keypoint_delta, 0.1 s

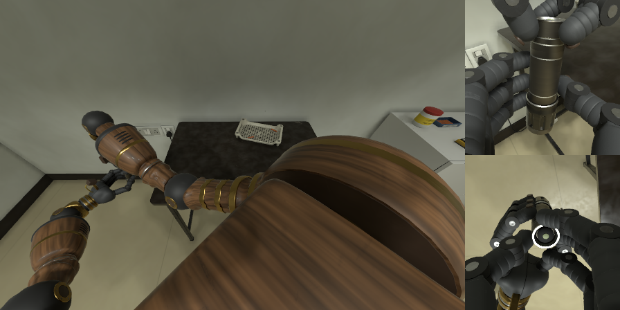R -448 527 411, -16 99 3, 97 16 -17, 20, tips 0 -17 145, 23 4 143, 0 21 148, -23 5 143. L -460 587 412, 53 11 84, 82 19 -54, 20, tips 0 20 144, 23 -17 147, 0 -17 146, -23 -18 146. Camera 671, 0 74 68, 100 0 0

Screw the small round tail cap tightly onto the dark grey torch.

R502501502515502498484496501t500517492i500501500m500476491r500499500 L499500500483494512516502490t500470485i500518491m500516494r500519493
